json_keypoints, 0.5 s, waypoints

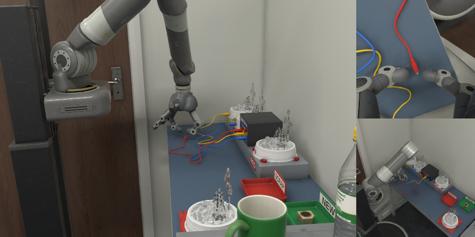R 448 118 834, 1 10 -99, -76 65 5, 23, tips 0 -24 158, 30 125 157, 0 22 160, -30 125 156. Camera 190 -1255 1303, 16 95 -28, 98 -18 -4
{"arm": {"points": [446.1, 105.5, 953.2, 464.0, 103.7, 832.6, 431.7, 131.5, 835.0], "thumb": [0.0, -23.9, 157.5], "index": [30.3, 124.7, 157.0], "middle": [0.0, 22.1, 160.3], "ring": [-30.3, 125.1, 156.5]}}

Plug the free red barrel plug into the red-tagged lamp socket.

{"arm": {"points": [448.2, 105.9, 921.3, 466.2, 105.0, 800.7, 432.6, 131.3, 803.1], "thumb": [0.0, -24.5, 157.8], "index": [30.3, 125.0, 157.2], "middle": [0.0, 22.0, 160.4], "ring": [-30.3, 126.0, 156.3]}}
